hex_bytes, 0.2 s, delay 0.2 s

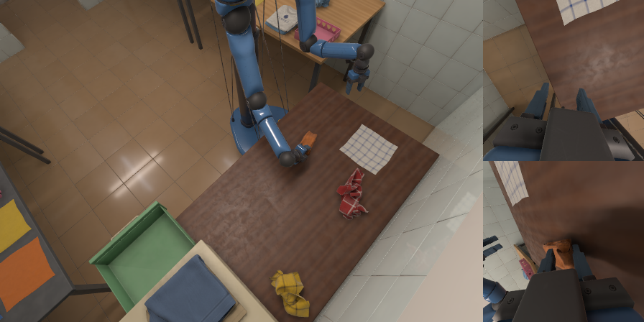R 244 1199 609, 53 67 52, -48 75 -47, 36. L 521 1105 921, 4 99 -17, -97 0 -26, 56. Base. Camera 1232, -8 90 42, 100 8 0

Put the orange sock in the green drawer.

80886973D8008008009F4800800800800800800685800800800
